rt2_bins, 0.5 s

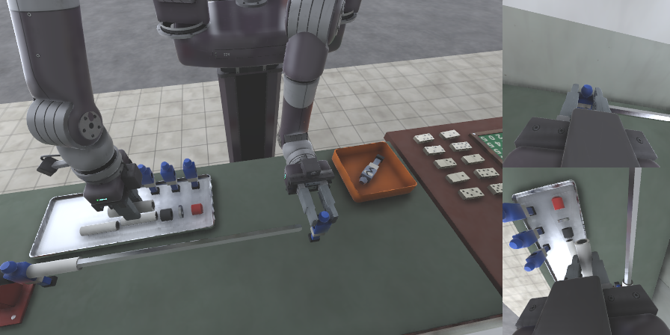R 446 -332 952, 1 0 -100, 100 0 1, 23. L 529 40 951, 100 0 0, 0 -100 1, 29. Base. Camera 733 -126 1390, -62 9 -78, 16 99 -2

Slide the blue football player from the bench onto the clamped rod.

0 128 128 128 128 128 128 209 128 115 127 124 130 125 197 128 128 128
